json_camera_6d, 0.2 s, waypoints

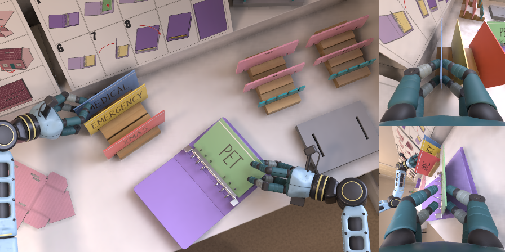R 159 108 1279, -91 -21 36, 38 -8 92, 13, tips 19 -15 131, 19 15 131, -19 15 131, -19 -15 131. L -253 -40 1280, 67 -29 68, 59 77 -25, 0, tips 19 5 131, 19 -7 131, -19 -7 131, -19 6 130. Base. Camera 1310, 1 -26 -96
{"right": {"position": [0.159, 0.108, 1.279], "rotation": [0.167, -0.974, -0.154, 0.382, -0.080, 0.921], "gripper": 0.013, "thumb": [0.019, -0.015, 0.131], "index": [0.019, 0.015, 0.131], "middle": [-0.019, 0.015, 0.131], "ring": [-0.019, -0.015, 0.131]}, "left": {"position": [-0.253, -0.040, 1.280], "rotation": [0.450, -0.569, -0.688, 0.586, 0.770, -0.254], "gripper": 0.000, "thumb": [0.019, 0.005, 0.131], "index": [0.019, -0.007, 0.131], "middle": [-0.019, -0.007, 0.131], "ring": [-0.019, 0.006, 0.130]}, "base": [0.000, 0.000, 0.000]}

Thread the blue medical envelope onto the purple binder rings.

{"right": {"position": [0.169, 0.110, 1.274], "rotation": [0.167, -0.974, -0.154, 0.382, -0.080, 0.921], "gripper": 0.014, "thumb": [0.019, -0.015, 0.131], "index": [0.019, 0.015, 0.131], "middle": [-0.019, 0.015, 0.131], "ring": [-0.019, -0.015, 0.131]}, "left": {"position": [-0.253, -0.042, 1.273], "rotation": [0.460, -0.563, -0.686, 0.579, 0.776, -0.249], "gripper": 0.000, "thumb": [0.019, -0.018, 0.116], "index": [0.019, 0.029, 0.105], "middle": [-0.019, 0.026, 0.106], "ring": [-0.019, -0.026, 0.107]}, "base": [-0.001, 0.001, -0.001]}
